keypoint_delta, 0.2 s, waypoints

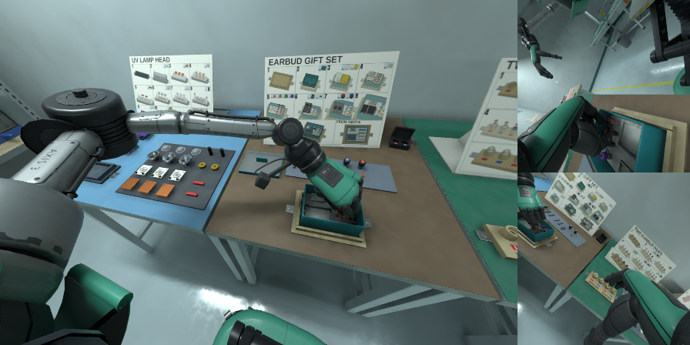R 471 190 -41, 0 100 0, 15 0 99, 96, tips 15 -12 123, 21 106 124, 4 106 125, -13 107 122, -28 104 102. L 162 366 217, 38 92 8, -57 16 80, 1, tips 15 -35 124, 16 -58 125, 6 -44 73, -10 -40 64, -21 -39 58. Base. Camera 425, -5 72 69, 100 8 0

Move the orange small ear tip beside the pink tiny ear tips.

R500500500t500500500i500500500m500500500r500500500l500500500 L507491501503498491497500497t500500500i500501500m500500500r500500500l500500500 B500500500
